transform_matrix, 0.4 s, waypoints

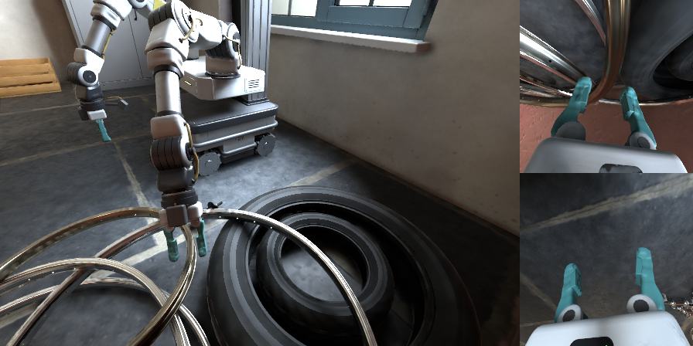R 471 57 225, 0 0 -100, 0 100 0, 72. L 421 661 200, 17 53 -83, -88 46 12, 39. Camera 499 978 598, -51 -65 -56, -80 60 4
right matrix: -1.000 0.000 -0.002 0.471 0.000 1.000 -0.002 0.057 0.002 -0.002 -1.000 0.225; gripper: 0.072
left matrix: -0.447 -0.879 0.167 0.421 -0.714 0.463 0.526 0.661 -0.539 0.116 -0.834 0.200; gripper: 0.039

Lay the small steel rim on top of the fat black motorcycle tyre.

right matrix: -1.000 0.000 -0.001 0.471 0.000 1.000 -0.001 0.057 0.001 -0.001 -1.000 0.225
left matrix: -0.446 -0.879 0.171 0.420 -0.708 0.463 0.534 0.665 -0.548 0.117 -0.828 0.173
